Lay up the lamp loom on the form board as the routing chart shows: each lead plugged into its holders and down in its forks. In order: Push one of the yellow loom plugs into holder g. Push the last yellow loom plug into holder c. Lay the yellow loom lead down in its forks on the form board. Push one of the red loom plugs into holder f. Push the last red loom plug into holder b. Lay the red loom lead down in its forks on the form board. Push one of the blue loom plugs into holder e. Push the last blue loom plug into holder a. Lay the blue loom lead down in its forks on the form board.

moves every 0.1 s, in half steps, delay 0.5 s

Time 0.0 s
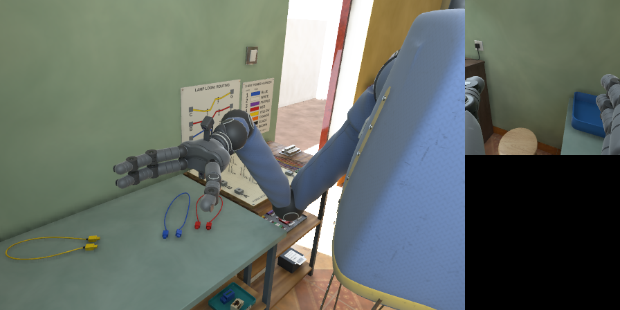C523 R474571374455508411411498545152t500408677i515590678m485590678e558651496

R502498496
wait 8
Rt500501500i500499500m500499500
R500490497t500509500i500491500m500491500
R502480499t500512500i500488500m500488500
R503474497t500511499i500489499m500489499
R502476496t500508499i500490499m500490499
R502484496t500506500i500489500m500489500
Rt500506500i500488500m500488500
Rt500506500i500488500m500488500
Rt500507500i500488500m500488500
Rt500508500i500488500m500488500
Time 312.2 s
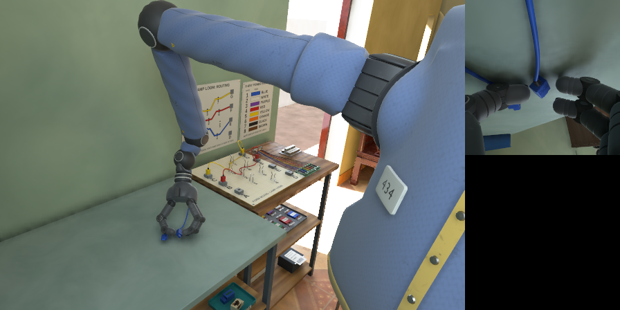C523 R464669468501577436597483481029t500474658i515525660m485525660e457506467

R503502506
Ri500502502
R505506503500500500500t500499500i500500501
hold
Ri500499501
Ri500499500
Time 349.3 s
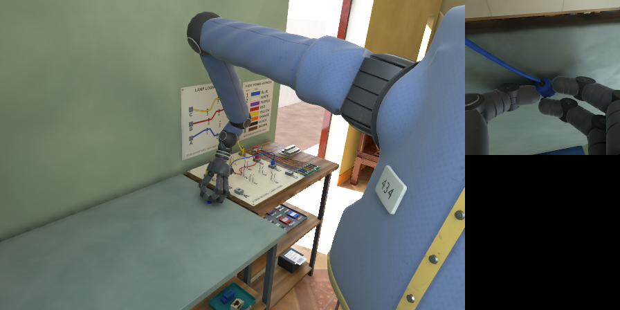C523 R485670525475586455567481428005t500485658i515520659m485506658e483510496

R504480498
hold
hold
hold
R501496498
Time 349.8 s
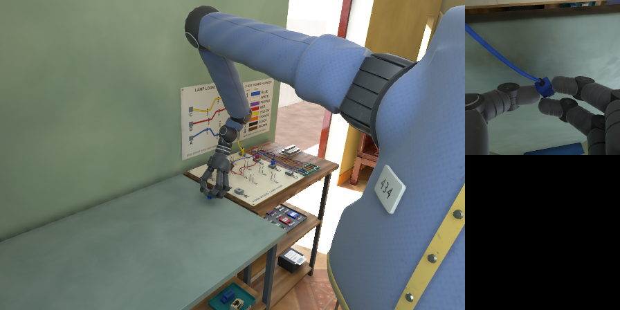C523 R484664525475586455567482428005t500485659i515519660m485506658e482506494

hold
R501492498502498501500
R505476496511494509500
R507454492521490516500
R513428489534484524500
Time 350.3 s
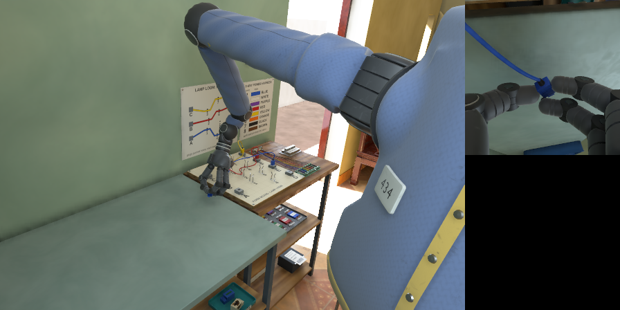C523 R485662525475586455567481428005t500485659i515519660m485506659e482504494

R519412488547478531500m500501501
R531414486554474531500t500503498i500494497
R542428483556472527500t500504498
R554446482558474524500t500505497i500493497
R565460484560474520500m500499500
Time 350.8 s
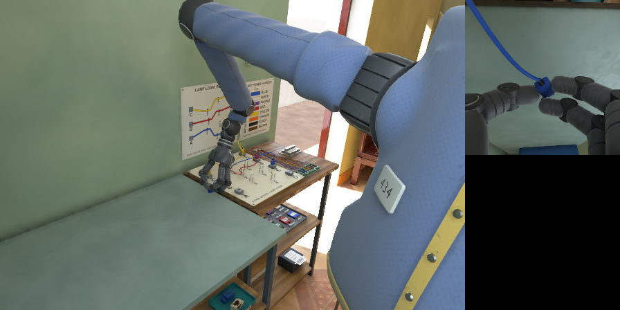C523 R485653525468589466573500432005t500485659i515519660m485506659e476496486

R568478490558476515500t500506496i500493497
R566494497558478512500t500507496i500492497m500499500
R561508507557480509500
R556520518556482507500t500508495m500498499
R550530526554484503500
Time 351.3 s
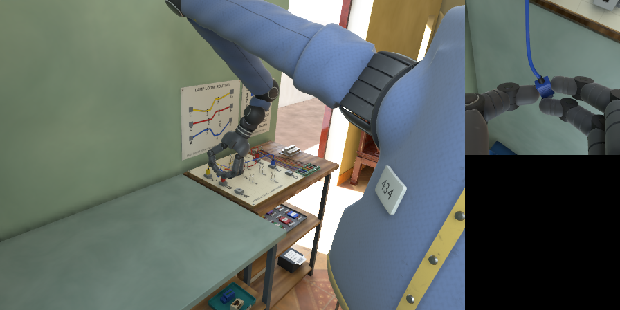C523 R497635522451587504582547466005t500485659i515518660m485507659e473484478

R540540535553486500500
R530544536549488498500
R521544535540492498500e628546582
R512544532533494498500e637532574
R500546528526496499500e625534560
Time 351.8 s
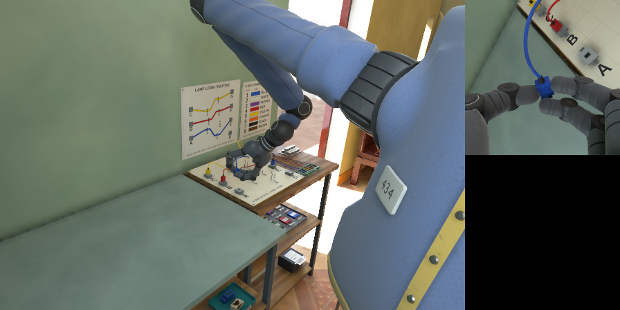C523 R512638526443574536581558510005t500485659i515518660m485506659e491492498

R493544524522498499500e595542543
R491534520515498497500e569530528
R495524513511498497500e554522519
R498510503
Rt500507496m500500501
